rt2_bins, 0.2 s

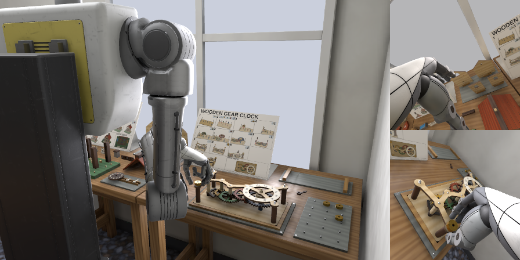R 404 -184 96, 0 0 -100, 26 -96 0, 30, tips 15 28 134, 25 74 135, 7 74 135, -11 45 66. L 649 203 369, 0 0 -100, -100 0 0, 104, tips 9 10 133, 25 -112 135, 6 -113 135, -11 -113 131. Base. Camera -565 -525 607, 90 32 -29, 33 -94 -2

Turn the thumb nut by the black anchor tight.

0 128 128 128 128 128 158 183 128 128 128 128 128 128 128 128 128 128 127 129 128 128 128 128 128 128 0 128 128 128 128 128 128 128 128 128 128 128 128 128 128 128
